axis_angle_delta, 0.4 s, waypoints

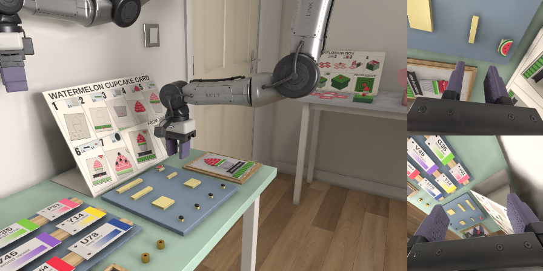R 659 -70 308, 0 0 -100, 0 -100 0, 94. L 281 -20 69, 0 0 -100, 37 -93 0, 34. Base. Camera 706 719 417, -54 -77 -33, -82 57 0

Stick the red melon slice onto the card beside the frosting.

right position: 0.0 0.0 0.0
left position: 4.9 -2.8 -1.2; rotation: 0.06 -0.10 -0.99 0.5
base: 0.0 0.0 0.0
